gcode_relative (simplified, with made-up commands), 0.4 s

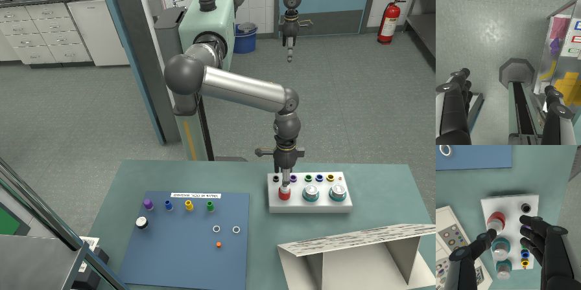R 353 -519 134, 1 0 -100, -8 100 0, 41, tips 0 -30 145, 23 28 147, 0 29 147, -23 28 147. L 381 155 236, 0 0 -100, 0 -100 0, 126, tips 0 76 145, 23 -74 147, 0 -74 147, -23 -74 147. Base. Camera 312 -1157 945, -19 68 -71, 98 14 -12

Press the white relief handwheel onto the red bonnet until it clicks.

T1 G91 G1 X-0.4 Y2.8 Z-17.7 A0.0 B0.0 C0.0 S40.9
T2 G91 G1 X-0.7 Y0.7 Z0.2
